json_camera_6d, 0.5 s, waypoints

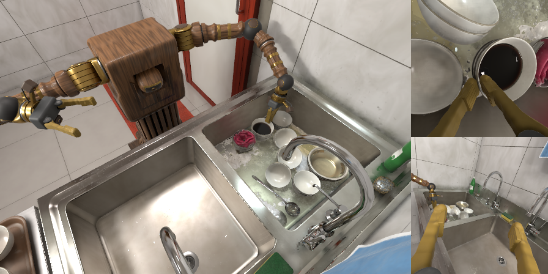R -341 -59 605, 100 9 -1, -7 82 -57, 100. L 325 -89 1108, -16 75 64, -69 38 -62, 4. Camera 946, -3 -59 -81
{"right": {"position": [-0.341, -0.059, 0.605], "rotation": [0.043, -0.569, -0.821, -0.073, 0.818, -0.571], "gripper": 0.100}, "left": {"position": [0.325, -0.089, 1.108], "rotation": [0.706, 0.541, -0.456, -0.689, 0.377, -0.620], "gripper": 0.004}}

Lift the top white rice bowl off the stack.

{"right": {"position": [-0.341, -0.059, 0.605], "rotation": [0.044, -0.570, -0.821, -0.072, 0.817, -0.572], "gripper": 0.100}, "left": {"position": [0.315, -0.144, 1.023], "rotation": [0.702, 0.544, -0.460, -0.673, 0.298, -0.676], "gripper": 0.000}}
